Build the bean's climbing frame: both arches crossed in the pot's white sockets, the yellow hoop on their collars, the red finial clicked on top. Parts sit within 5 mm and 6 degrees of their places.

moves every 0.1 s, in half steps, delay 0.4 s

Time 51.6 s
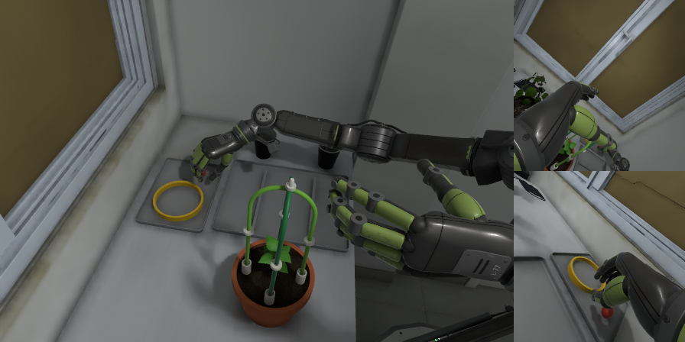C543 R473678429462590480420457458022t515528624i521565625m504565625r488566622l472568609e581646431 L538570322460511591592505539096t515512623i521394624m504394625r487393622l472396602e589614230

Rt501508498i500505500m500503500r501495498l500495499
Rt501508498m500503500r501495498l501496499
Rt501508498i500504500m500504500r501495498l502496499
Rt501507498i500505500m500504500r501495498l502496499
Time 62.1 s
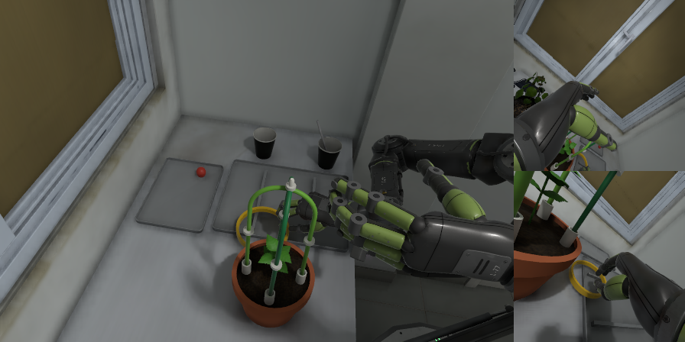C543 R529675385460590518418457537015t517551620i520577626m504585626r490538559l479537554e597659437 L538570322460511591592505539096t515512623i521394624m504394625r487393622l472396602e589614230

R504508500
R505522502
R505536502
R507544501500500500500
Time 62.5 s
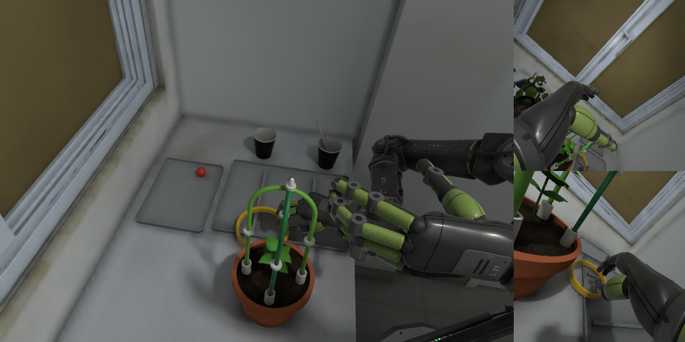C543 R529675385460590518418457537019t517551620i521585625m504585626r490538559l479537554e597659437 L538570322460511591592505539096t515512623i521394624m504394625r487393622l472396602e589614230

R506542499
R503534501
R502524499e503500503
R502514499e499498503
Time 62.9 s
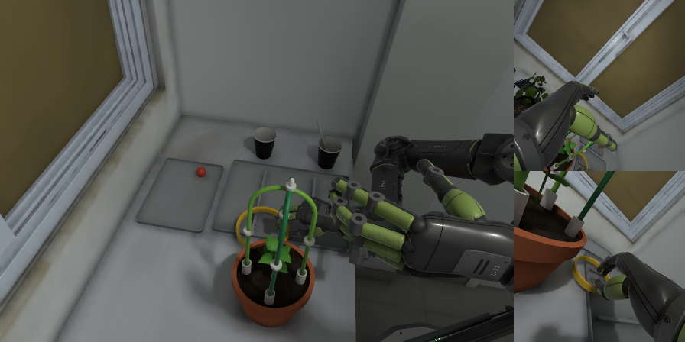C543 R530682385460590518418457537020t517551620i521585625m504585626r490538559l479537554e599660437 L538570322460511591592505539096t515512623i521394624m504394625r487393622l472396602e589614230

hold
hold
R502498499t500498501
Rt500498500
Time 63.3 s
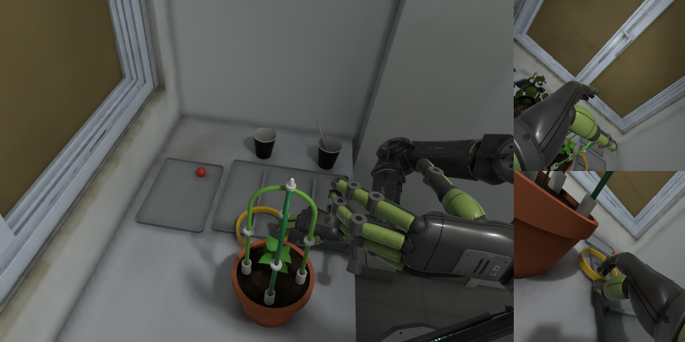C543 R530689385460590518418457537020t517551620i521585625m504585626r490538559l479537554e602662438 L538570322460511591592505539096t515512623i521394624m504394625r487393622l472396602e589614230

Rt500499500
Rt500499499
Rt501501499
hold
Rt500499501i500492500m500493500
Ri501492501m499491501
Ri502493502m499491501
Ri501493502m500491501
Ri500493501m501490500
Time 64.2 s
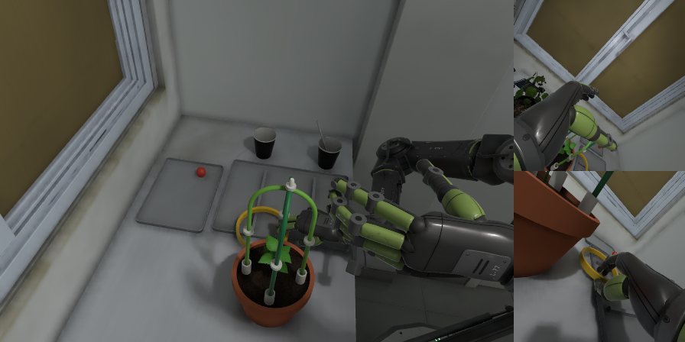C543 R530689385461590518418457537018t518552618i521585625m504585626r490538559l479537554e602662438 L538570322460511591592505539096t515512623i521394624m504394625r487393622l472396602e589614230

Ri499493501m501489499
Ri499492500
Rt499501501i499491499m500490497
Rt499502501i499489498m500489496
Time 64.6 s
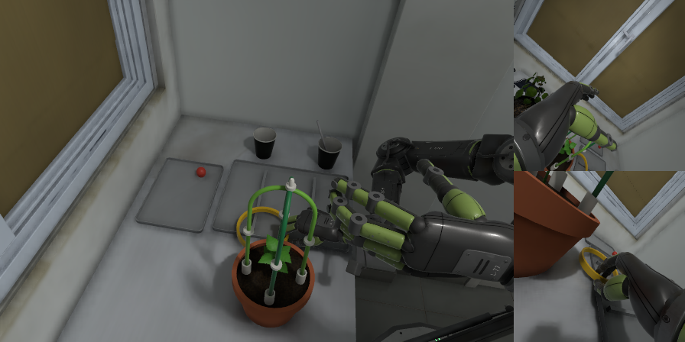C543 R530689385461590517418457537008t518550619i523575627m504573627r490538559l479537554e602662438 L538570322460511591592505539096t515512623i521394624m504394625r487393622l472396602e589614230

Rt498504500i500488498m500488495
Rt498506498m500489495
Rt498509496i500489498m500491495
Rt499512493m501492495
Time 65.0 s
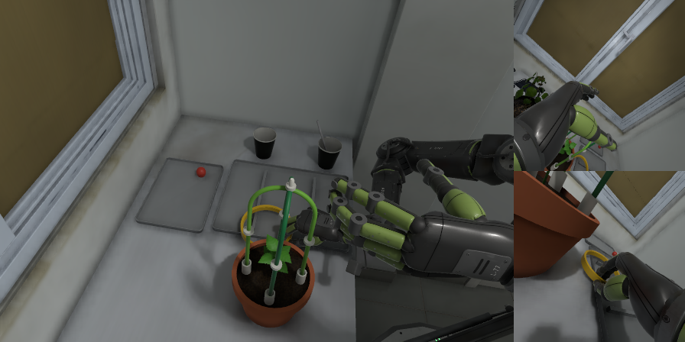C543 R530689385460590517418457537002t518549621i522567628m504564626r490538559l479537554e602662438 L538570322460511591592505539096t515512623i521394624m504394625r487393622l472396602e589614230

R503500501
R503492501
R503480503
R502464505
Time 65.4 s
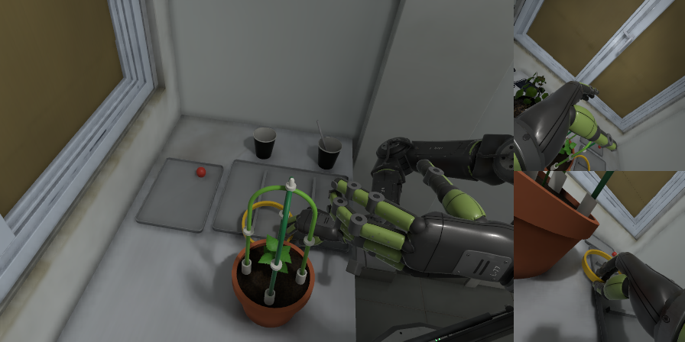C543 R530689385460590517418457537001t517548622i522565628m503562625r490538559l479537554e601662438 L538570322460511591592505539096t515512623i521394624m504394625r487393622l472396602e589614230

R501456506
R500460504
R502472504
hold
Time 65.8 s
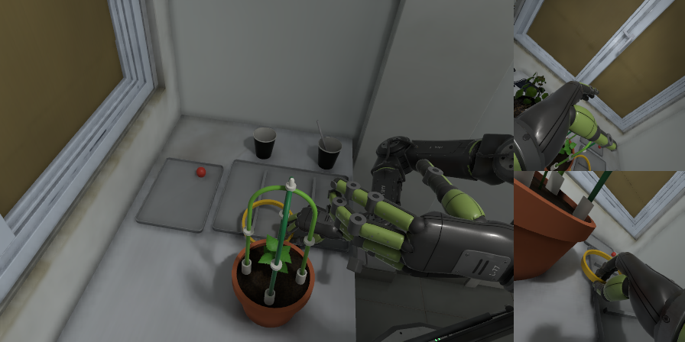C543 R530686386461590517418457538001t517547621i523564628m504562624r490538559l479537554e601661438 L538570322460511591592505539096t515512623i521394624m504394625r487393622l472396602e589614230

R502494499
hold
hold
R502486499500496500500
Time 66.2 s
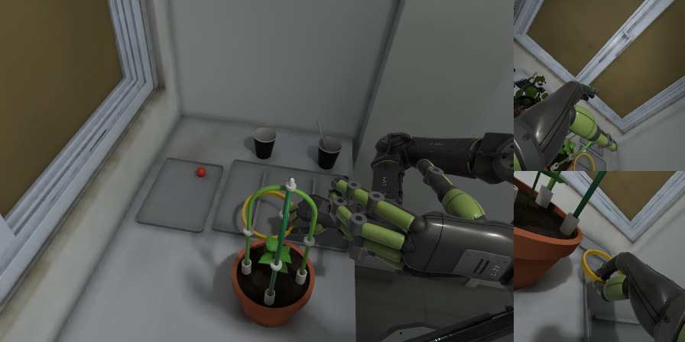C543 R530679387461590517418457537001t517547621i523564628m504562624r490538559l479537554e600659439 L538570322460511591592505539096t515512623i521394624m504394625r487393622l472396602e589614230

R501470502500492500500
R502448505500488500500
R501426508497482499500
R500406511497476497500e505430541
R500394511497472497500
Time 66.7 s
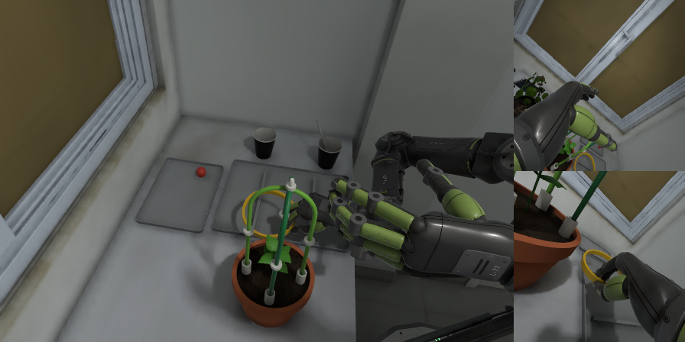C543 R530678387460590517417457536001t517547621i523564628m504562624r490538559l479537554e600658440 L538570322460511591592505539096t515512623i521394624m504394625r487393622l472396602e589614230

R502390510497472497500
R503390512497472497500
R501392513497470497500
R500390511496470495500
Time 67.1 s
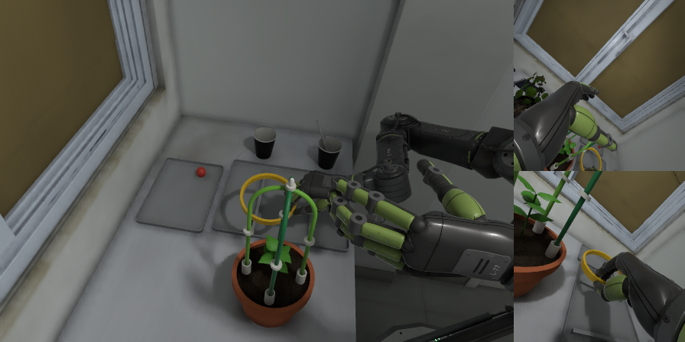C543 R530661389460591509412459523001t517547621i523564628m504562624r490538559l479537554e601648446 L538569322460511591592505539096t515512623i521394624m504394625r487393622l472396602e589614230

R502390510494472496500
R502390510495472498500
R502392510497472497500
R502390510497470497500
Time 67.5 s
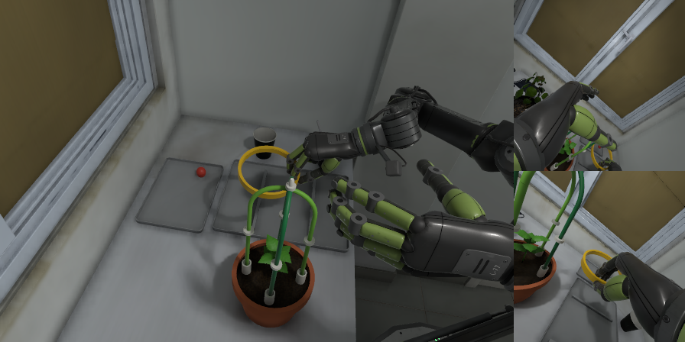C543 R530640391461592500408461507001t517547621i523564628m504562624r490538559l479537554e605632454 L538570322460511591592505539096t515512623i521394624m504394625r487393622l472396602e589614230

R501392508495470498500
R501394506495472498500
R501408497497474497500
R502420479497474497500
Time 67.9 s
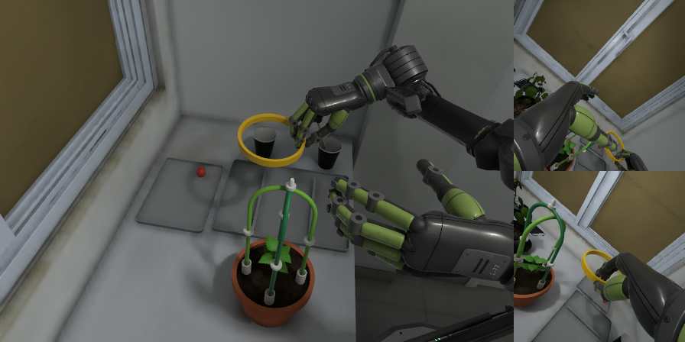C543 R530616394465593489408463488001t517547621i523564628m504562624r490538559l479537554e603625454 L538570323460511591592505539096t515512623i521394624m504394625r487393622l472396602e589614230

R503442453498476496500
R504462430498478496500
R504482411498480496500
R507494401497482497500
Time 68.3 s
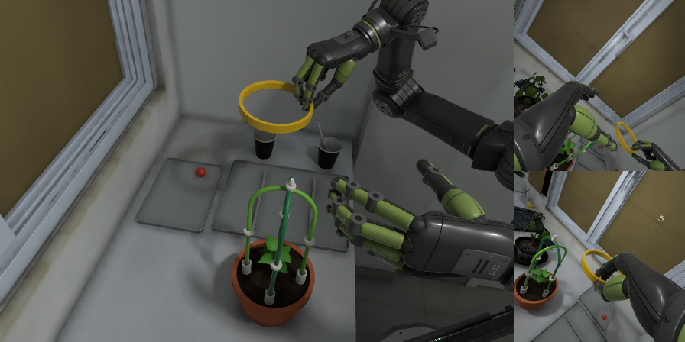C543 R530592394471593477412465467001t517547621i523564628m504562624r490538559l479537554e591620447 L538570322460511591592505539096t515512623i521394624m504394625r487393622l472396602e589614230

R506510404497484499500
R505524412497486499500
R504538430499492498500
R504544450499496498500
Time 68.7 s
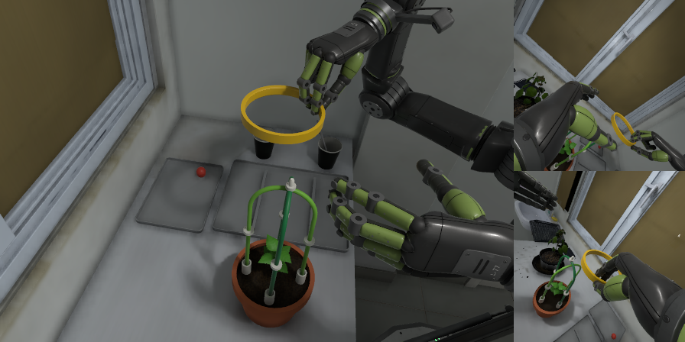C543 R530585377479594472418467453001t517547621i523564628m504562624r490538559l479537554e579614437 L538570322460511591592505539096t515512623i521394624m504394625r487393622l472396602e589614230

R503536468
R503524481
R503510492
hold
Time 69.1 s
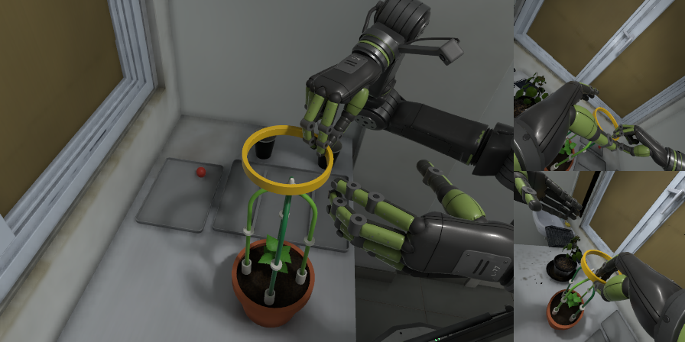C543 R531592360483594469422468447001t517547621i523564628m504562624r490538559l479537554e572616429 L538570322460511591592505539096t515512623i521394624m504394625r487393622l472396602e589613230

hold
R502498499
hold
hold
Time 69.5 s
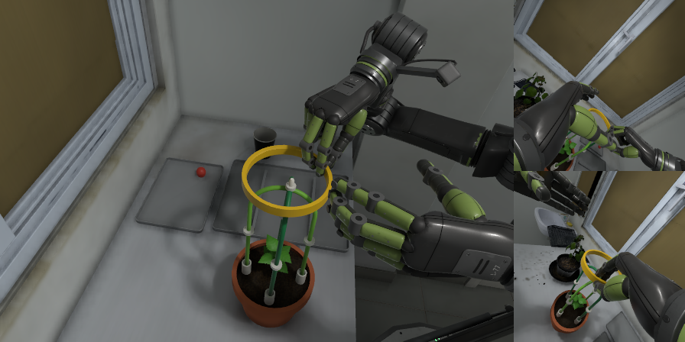C543 R531597357483593469422468446001t517547621i523564628m504562624r490538559l479537554e572620428 L538570322460511591592505539096t515512623i521394624m504394625r487393622l472396602e589613230

R502510499
R503524501502500499500
R503538501501500497500
R501548502501500497500
R501554502503500497500
R502552499
R504552498
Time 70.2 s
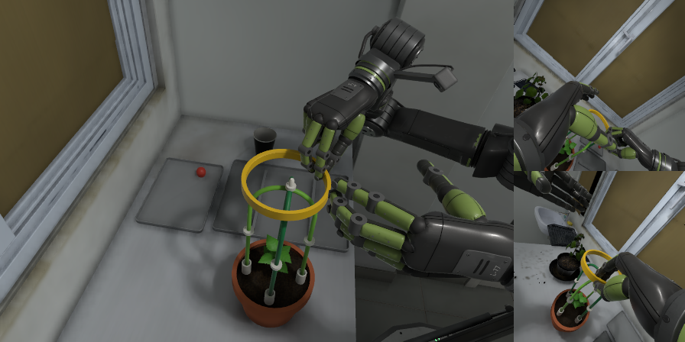C543 R531600357484594469422469446001t517547621i523564628m504562624r490538559l479537554e573622429 L538570322460511591592505539096t515512623i521394624m504394625r487393622l472396602e589613230

R504550498e522526521
R502548499
R502548499
R502544499
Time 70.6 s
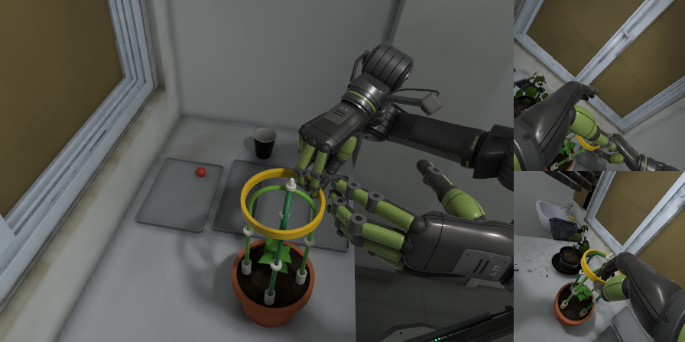C543 R531611358486594470421471446001t517547621i523564628m504562624r490538559l479537554e576629433 L538570322460511591592505539096t515512623i521394624m504394625r487393622l472396602e589613230

R502538499499500503500
R504528498
R504516500499500503500
R502506499
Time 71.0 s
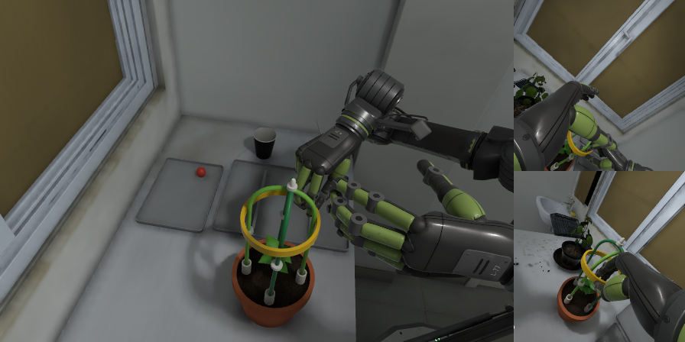C543 R531622357486594470421471446001t517547621i523564628m504562624r490538559l479537554e581635437 L538570322460511591592505539096t515512623i521394624m504394625r487393622l472396602e589614230

hold
hold
hold
hold
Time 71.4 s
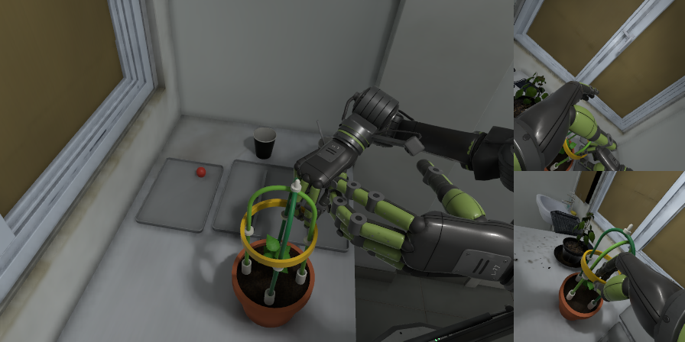C543 R531630358485594469421470446001t517547621i523564628m504562624r490538559l479537554e585639439 L538570322460511591592505539096t515512623i521394624m504394625r487393622l472396602e589614230

R504502498
R505506498500502500500
R506508499498502501500
R504506500
R502504499
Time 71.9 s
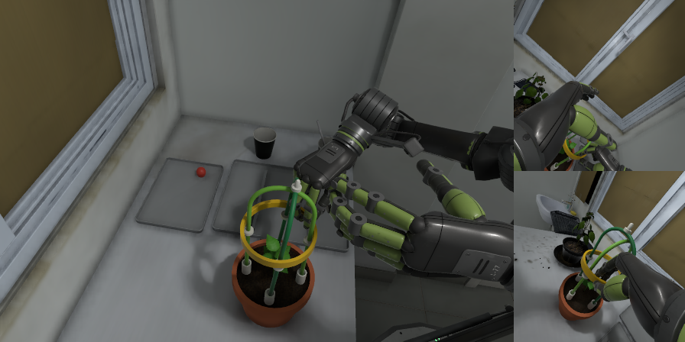C543 R531630358484594469422469446001t517547621i523564628m504562624r490538559l479537554e585639439 L538570322460511591592505539096t515512623i521394624m504394625r487393622l472396602e589614230

hold
hold
hold
Rt500502499i499493498m500502501
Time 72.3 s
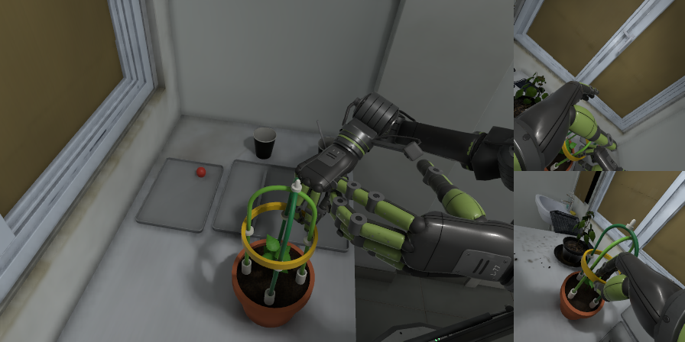C543 R532632358484594468421469447001t517547621i523564628m504562624r490538559l479537554e587640440 L538570322460511591592505539096t515512623i521394624m504394625r487393622l472396602e589614230

Rt499491503i500506501m500508503
Rt498473506i501520501m500521504r500500502l501501501
Rt497457505i501532499m501534502r500501503l501500501
Rt499457500i501528497m502533498r500502506l500501504
Rt500469496i500519496
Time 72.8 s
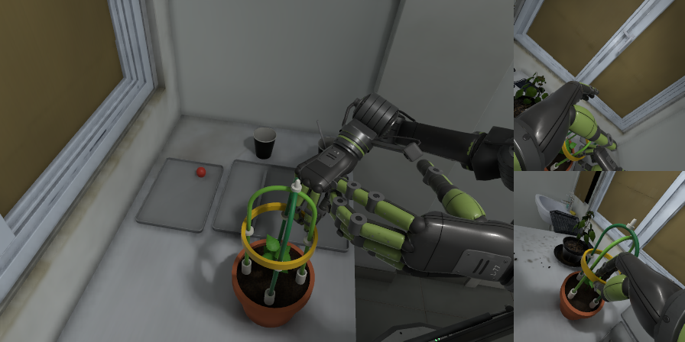C543 R532633357484594468421469447002t517546622i522564628m504564625r490538559l479537554e587640440 L538570322460511591592505539096t515512623i521394624m504394625r487393622l472396602e589614230

Rt500482496i500512497m501510498
Rl501500501
Rr500501501l501501501
Rt500505501i500496501m500497500
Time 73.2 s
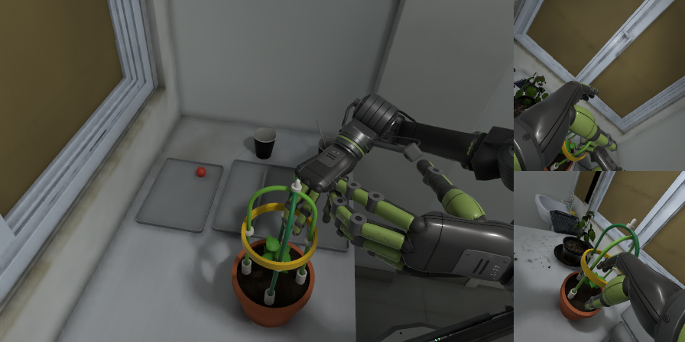C543 R531633357484594469421469447074t515506627i523594628m505596628r490538562l479538556e587640440 L538570322460511591592505539096t515512623i521394624m504394625r487393622l472396602e589614230

R507494501t500512501i500486501m500488500
R511488504t500514501i500487501
R517480510501502502500t500511500i500490500m500489500
R523472518503502501500t500510500i500490500m500489500
R523470532507504501500t500511500i500490500m500488500
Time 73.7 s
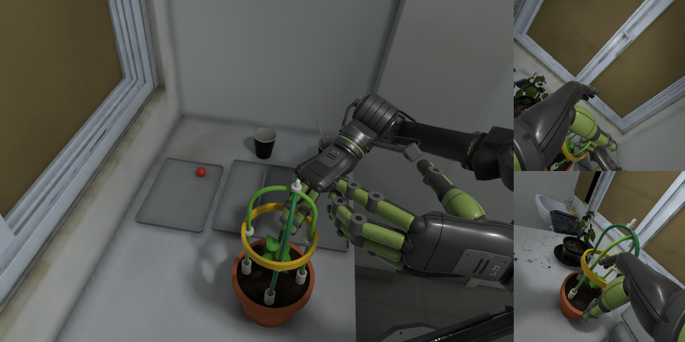C543 R532633357484594468421469447096t515490624i523604625m506605626r490540566l479539559e587640440 L538570322460511591592505539096t515512623i521394624m504394625r487393622l472396602e589614230

R516472547512508503500t500512500i500490500m500488500
R507476565518512507500t500501500i500501500m500499500
R497480578526516508500t501510498i500495499m500494498r500500499l500500499
R488488582527518508500t500502500m500495500r500500501l500500501
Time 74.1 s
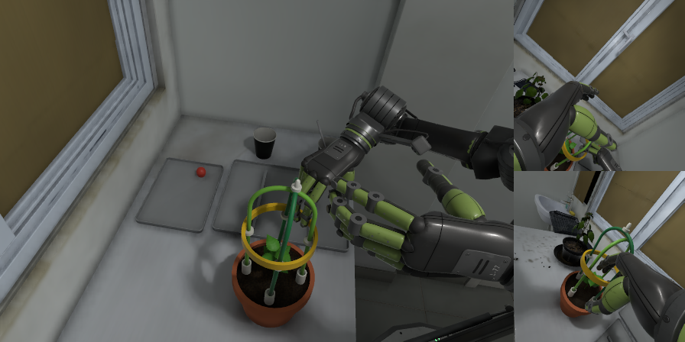C543 R535629360483594469421469447068t515506625i523588626m506590626r490540566l479539559e588638442 L538570322460511591592505539096t515512623i521394624m504394625r487393622l472396602e589614230

R481494581526518508500t500503500i500495500r500500501l500500501
R471510574523514507500t500505500i500497500m500498500r500500501l500499500
R462524567520512506500t501519496i500491499m500492498r500500497l500500497
R451538559516510506500t500499500i500499500m500499500r500500499l500500499
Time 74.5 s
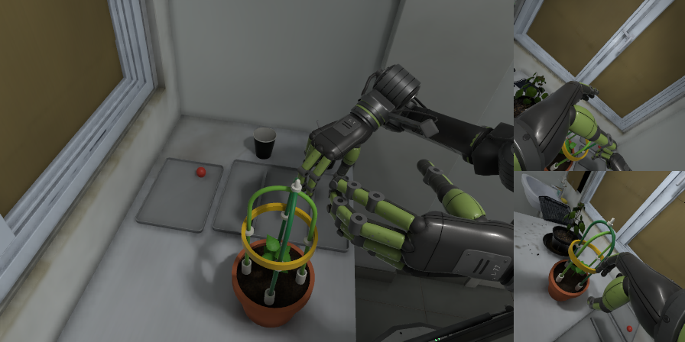C543 R536624375477596484418472451051t515515624i523581626m506581625r490540565l479539559e594631448 L538570322460511591592505539096t515512623i521394624m504394625r487393622l472396602e589614230

R443550554513510505500r500500501l500500501
R439554551513508505500
R438554549513508505500m500502500r500500501
R437558550511508506500
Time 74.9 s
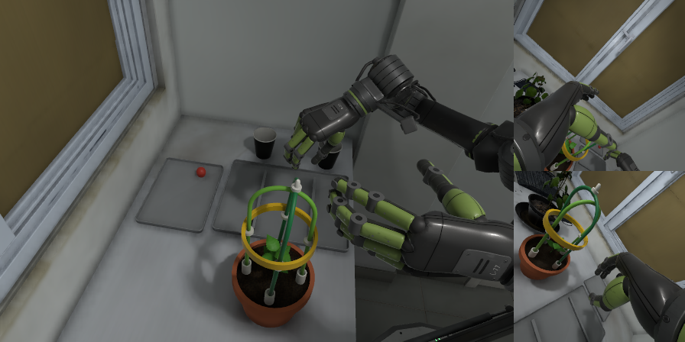C543 R529627392471596504414476456033t516525624i523573625m506574625r490540566l479539559e600628453 L538570322460511591592505539096t515512623i521394624m504394625r487393622l472396602e589614230

R437556550511508506500
R437556550511506506500
R437556550511506506500
R438558549511508506500
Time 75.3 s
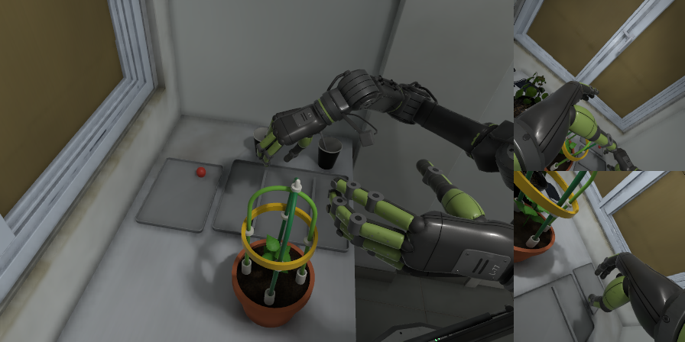C543 R515639405469594515412477459041t515519624i523575625m506575625r490540566l478539560e603631454 L538570322460511591592505539096t515512623i521394624m504394625r487393622l472396602e589614230

R436556548511508506500
R436556548511508506500
R436554548511508506500
R437554550511508506500
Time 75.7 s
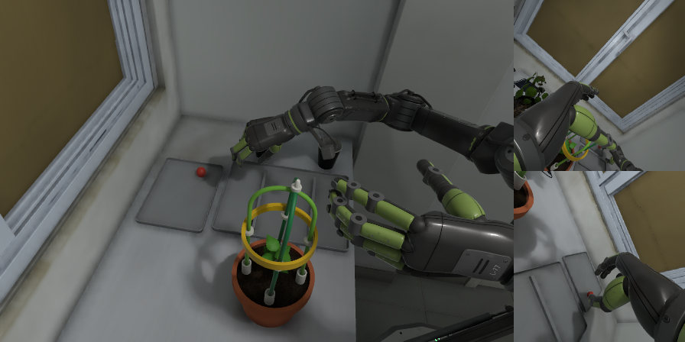C543 R501652417467591525410478462042t515518624i523575625m506576625r490540566l478539560e601636451 L538570322460511591592505539096t515512623i521394624m504394625r487393622l472396602e589614230

R437554550511508506500
R444550542511506504500
R452542534509504505500
R465528524507504506500
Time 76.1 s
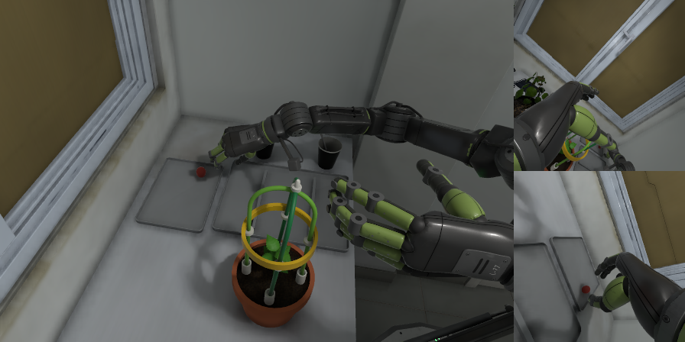C543 R486665429466588534409478466042t515518624i523575625m506576625r490540566l478539560e595642446 L538570322460511591592505539096t515512623i521394624m504394625r487393622l472396602e589614230

R478516514
R489504505
R497498499501500502500
hold
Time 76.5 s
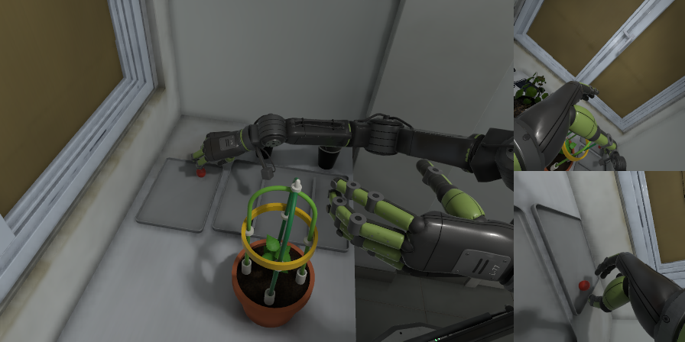C543 R474677440466584543408479468042t515518624i523575625m506576625r490540566l478539560e587646438 L538570322460511591592505539096t515512623i521394624m504394625r487393622l472396602e589614230

hold
R502496499
hold
hold
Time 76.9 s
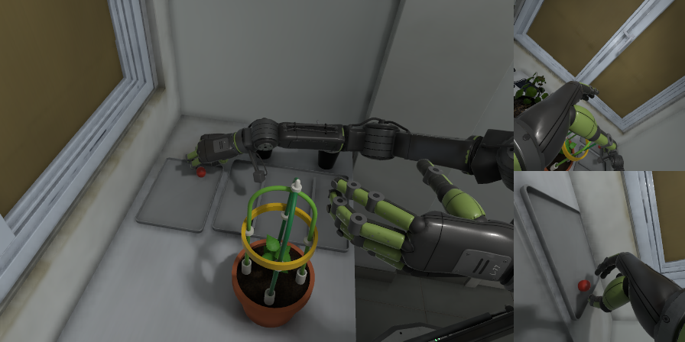C543 R470680443465583544408478469042t515518624i523575625m506576625r490540566l478539560e585646435 L538570322460511591592505539096t515512623i521394624m504394625r487393622l472396602e589614230

hold
hold
hold
R502494499
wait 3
R500508500
R496522502
R493534505502500499500
